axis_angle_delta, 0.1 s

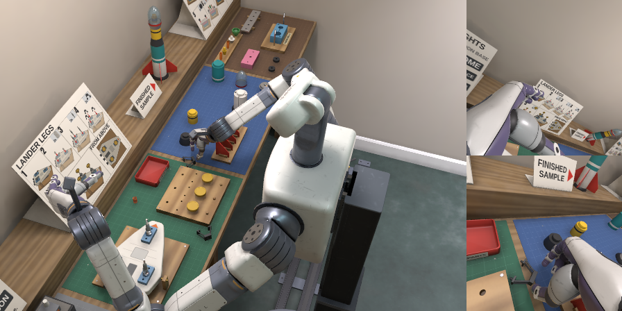R 526 -389 871, 17 19 -97, 72 -69 -1, 21, tips 15 21 124, 15 72 125, 7 43 74, -10 40 66, -22 39 60. L 565 223 1358, 21 -94 -26, -93 -27 26, 96, tips 15 12 123, 21 -106 124, 4 -106 125, -13 -107 122, -28 -104 102. Camera -85 924 2364, 23 -65 -72, -94 -34 1

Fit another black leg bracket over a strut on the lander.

right position: 0.0 0.1 -0.4; rotation: -0.75 -0.11 -0.65 0.3; gripper: 2.1; thumb: 0.0 -0.1 0.0; index: 0.0 0.0 0.0; middle: 0.0 0.0 0.0; ring: 0.0 0.0 0.0; little: 0.0 0.0 0.0
left position: 0.0 0.0 0.0
